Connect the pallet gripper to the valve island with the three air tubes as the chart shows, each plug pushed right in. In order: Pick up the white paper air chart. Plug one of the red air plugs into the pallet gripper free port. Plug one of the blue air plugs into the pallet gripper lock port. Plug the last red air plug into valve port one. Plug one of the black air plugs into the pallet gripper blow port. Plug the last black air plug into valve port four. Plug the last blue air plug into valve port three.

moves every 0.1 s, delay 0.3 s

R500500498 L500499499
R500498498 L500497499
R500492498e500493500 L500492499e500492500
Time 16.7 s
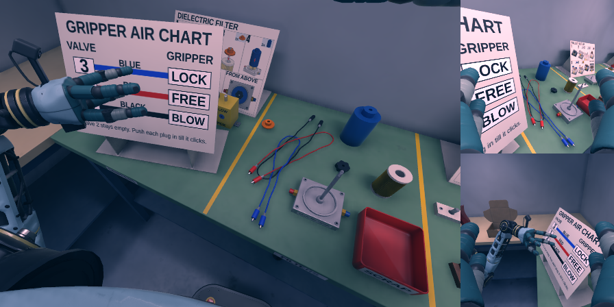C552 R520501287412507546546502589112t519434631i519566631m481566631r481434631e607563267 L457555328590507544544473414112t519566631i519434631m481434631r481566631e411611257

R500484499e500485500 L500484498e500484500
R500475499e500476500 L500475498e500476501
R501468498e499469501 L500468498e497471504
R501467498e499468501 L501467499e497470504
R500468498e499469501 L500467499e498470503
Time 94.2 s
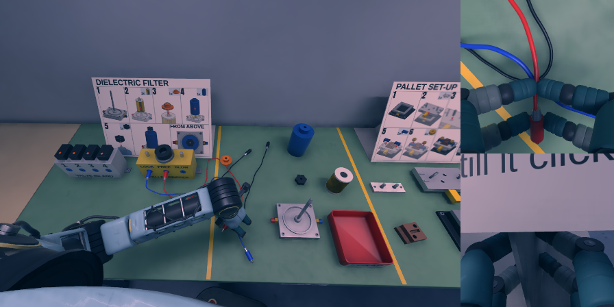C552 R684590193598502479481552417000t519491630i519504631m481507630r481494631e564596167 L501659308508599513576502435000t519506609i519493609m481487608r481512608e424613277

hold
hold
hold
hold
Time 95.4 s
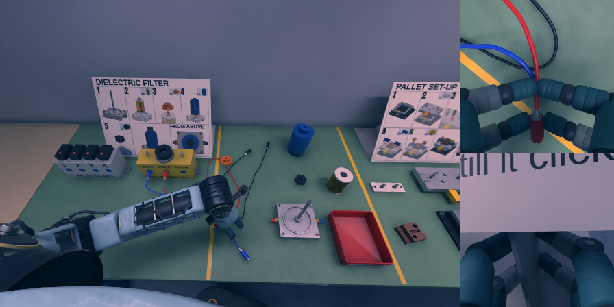C552 R684590192598502479481552417000t519491630i519504631m481507630r481494631e564596167 L497657307507599512566504425000t519506609i519493609m481487608r481512608e420611278

Li500495500m500501500
Lt500504501r500499500
Lm500502499
Lm500503499r500498499
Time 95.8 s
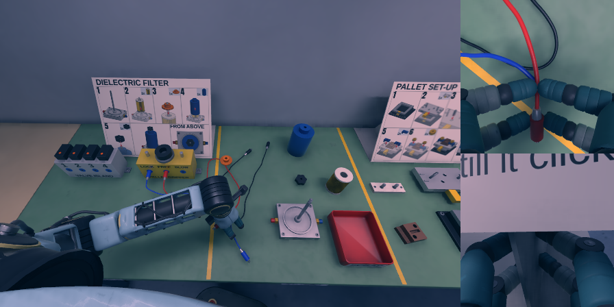C552 R684590192598502479481552417000t519491630i519504631m481507630r481494631e564596166 L497658307507599512566504425000t519508609i519492609m481487609r481513609e420611278

hold
Lm500503498
Lt500499500m500503498r500497499
Lr500497498
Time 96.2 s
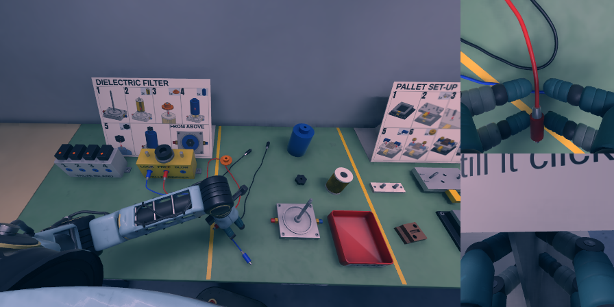C552 R684590193598502479481552417000t519491630i519504631m481507630r481494631e564596166 L497657307507599512566504425008t519512609i519488609m481486610r481513610e420611278

Lm500503498
hold
Lm500504497r500496498
Lt500495500i500505500m500502498r500498499
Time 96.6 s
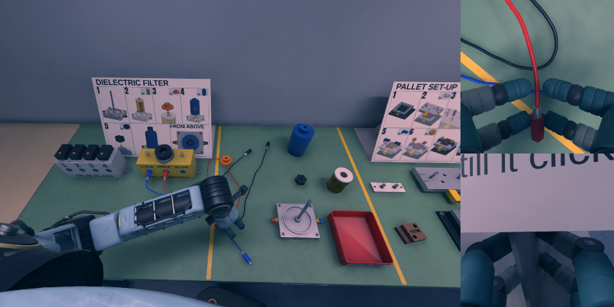C552 R684590192598502479481552417000t519491630i519504631m481507630r481494631e564596166 L497657307507599512566504425008t519512609i519488609m481487610r481513610e420611278

Lm500501499r500499499
Lt500495499i500505500
Lt500496499i500505500
L497500500500501500500t500499499i500501499m500503498r500497498
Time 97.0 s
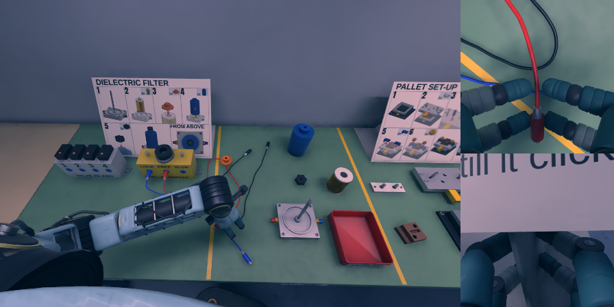C552 R684590192598502479481552417000t519491630i519504631m481507630r481494631e564596166 L497657307507599512566504425006t519511609i519488609m481487610r481513610e420611278

L492498499500506500500t500498498i500503497m500506497r500494497
L485496498499512502500t500496497i500506495m500509495r500491495
L473494498498522504500t500495497i500507495m500510494r500490494e475483509
L462492498498530505500
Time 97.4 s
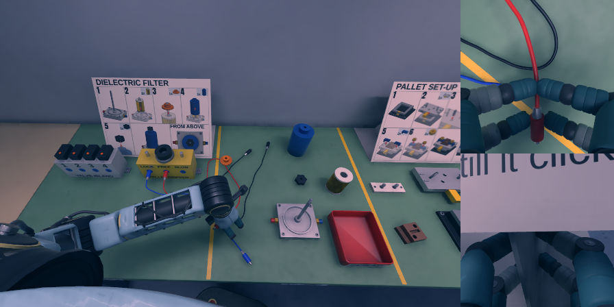C552 R684590192598502479481552417000t519491630i519504631m481507630r481494631e564596166 L497658307507599512566504425000t519506609i519493609m481486610r481513609e420611278

L453492498497535506500
L447492498496537506500
L443493499495538506500
L440493500495539505500
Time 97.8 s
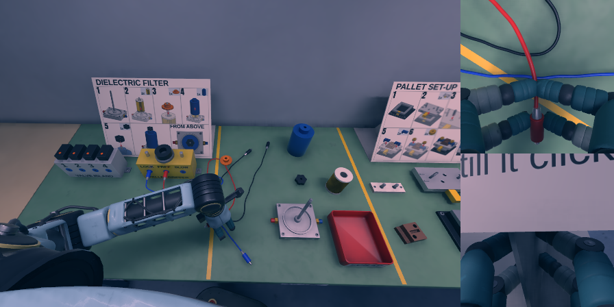C552 R684590193598502479481552417000t519491630i519504631m481507630r481494631e563596167 L492656307506599510554505416000t519505608i519494608m481488609r481512609e413606280

L436494501496539504500
L434494502497539503500
Rr500530479 L431495503498539503500
L430495504499539503500
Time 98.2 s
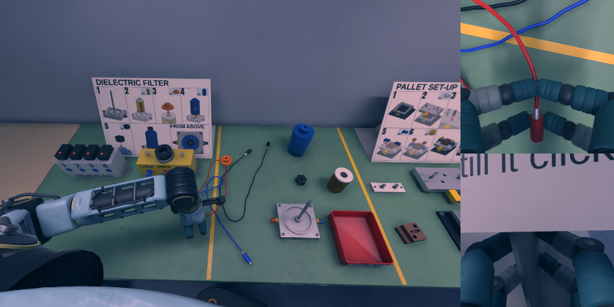C552 R684590192598502479481552417000t519491630i519504631m481507630r481494631e564596166 L474654306502600504511504401000t519505608i519494608m481488609r481512609e399594281

L428496506501539504500
L428497507502538505500
L427497508502538506500
L427498508502538508500
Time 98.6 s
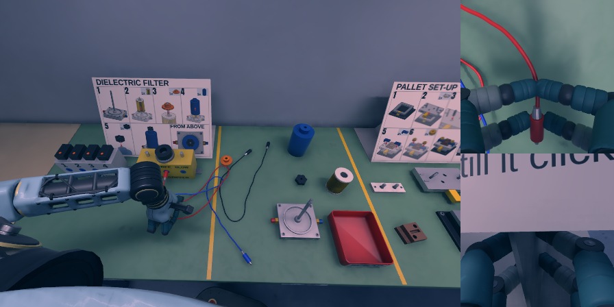C552 R684590192598502479481552417000t519491630i519504631m481507630r481495631e564596167 L455652307500600501474501404000t519505608i519494608m481488609r481512609e386574278

L427498510501537510500
L428499510499537512500
L429499512496536513500
L431500512493536513500
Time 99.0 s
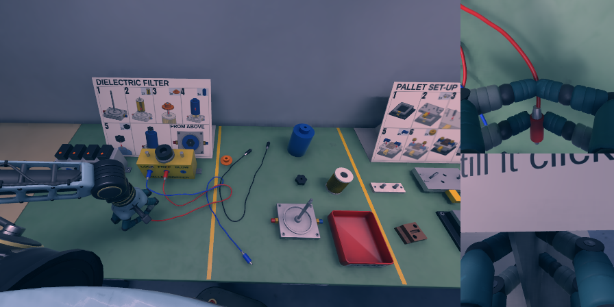C552 R684590192598502479481552417000t519491630i519504631m481507630r481495631e564596167 L430652309495600505433500426000t519505608i519494608m481488609r481512609e381551274

L432500513490534512500
L433500513487532512500
L434500515485528510500
L434501518485523508500
